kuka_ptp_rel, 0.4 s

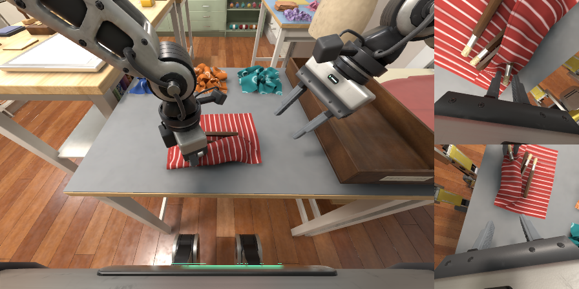R joints 92 64 -79 123 -70 78 -60, 357 -156 109, 0 43 -91, 87 45 21, 55. L joints 138 8 -137 123 -54 41 13, 320 62 29, 0 0 -100, -90 -44 0, 23. Torso joints 281. Base. Head 0 53. Camera 114 0 346, 61 0 -80, 0 -100 0

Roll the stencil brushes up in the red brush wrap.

L: PTP_REL {A1 -0.57, A2 -0.47, A3 -0.39, A4 -0.22, A5 -0.49, A6 -0.61, A7 0.28}
L: GRIP(23.0)
